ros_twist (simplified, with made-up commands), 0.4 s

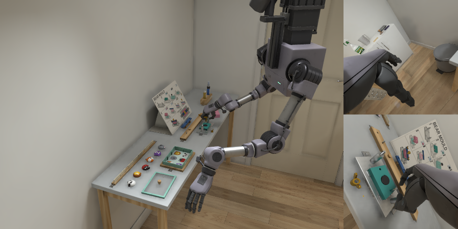R 324 -492 59, 4 -33 -94, 99 -12 9, 11, tips 15 28 109, 23 65 109, 5 43 74, -11 40 66, -27 38 59. L 590 425 117, 2 0 -100, -74 -67 -1, 96, tips 15 12 123, 26 -105 124, 5 -106 125, -16 -106 122, -40 -102 103. Base. Camera 812 1446 1048, -10 -90 -43, -99 12 -2

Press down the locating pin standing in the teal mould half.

right_twist: {linear: {x: -0.049, y: 0.004, z: 0.003}, angular: {x: 0.08, y: 0.59, z: -0.17}}
right_gripper: {position: 0.011}
right_thumb: {thumb_x: 0.000, thumb_y: 0.000, thumb_z: 0.000}
right_index: {index_x: 0.000, index_y: 0.000, index_z: 0.000}
right_middle: {middle_x: 0.000, middle_y: 0.000, middle_z: 0.000}
right_ring: {ring_x: 0.000, ring_y: 0.000, ring_z: 0.000}
right_little: {little_x: 0.000, little_y: 0.000, little_z: 0.000}
left_twist: {linear: {x: 0.000, y: 0.000, z: 0.000}, angular: {x: 0.00, y: 0.00, z: 0.00}}
left_gripper: {position: 0.096}
left_thumb: {thumb_x: 0.000, thumb_y: 0.000, thumb_z: 0.000}
left_index: {index_x: 0.000, index_y: 0.000, index_z: 0.000}
left_middle: {middle_x: 0.000, middle_y: 0.000, middle_z: 0.000}
left_ring: {ring_x: 0.000, ring_y: 0.000, ring_z: 0.000}
left_little: {little_x: 0.000, little_y: 0.000, little_z: 0.000}
cmd_vel: {linear: {x: 0.000, y: 0.000}, angular: {z: 0.000}}
